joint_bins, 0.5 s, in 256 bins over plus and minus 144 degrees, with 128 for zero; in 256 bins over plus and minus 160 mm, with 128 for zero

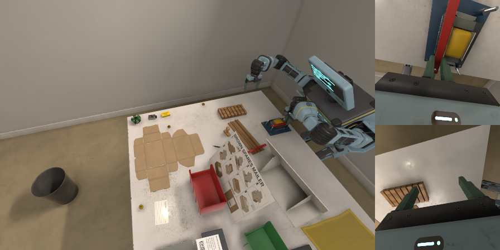R joints 151 66 -98 97 -78 104 -64, 501 -414 158, 0 0 -100, -99 -11 0, 100. L joints 145 5 -93 114 106 -81 113, 343 -52 78, 0 -1 -100, 10 -99 1, 15. Torso joints 264. Base. Camera 1188 733 1107, -7 -65 -75, -99 15 -3

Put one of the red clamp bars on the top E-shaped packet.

128 128 128 128 128 128 128 231 128 128 127 128 127 129 128 71 127 128 128 128
